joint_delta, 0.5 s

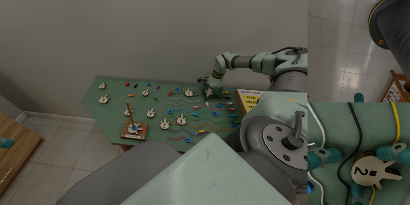R joints 93 83 -123 76 -101 72 -144, 347 -649 10, 0 0 -100, 40 -92 0, 54, tips 0 -33 139, 32 16 140, -33 16 140. L joints 125 54 -94 126 -101 120 -58, 347 239 340, 0 0 -100, 0 -100 0, 142, tips 0 82 147, 71 -41 147, -71 -41 147. Torso joints 328. Base. Head -34 50. Camera 88 -45 598, 53 -36 -77, -56 -83 0

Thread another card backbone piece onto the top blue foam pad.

R546522520541440575529485t500500500i494499498m506499499 L500501500501500500500500 B500500500
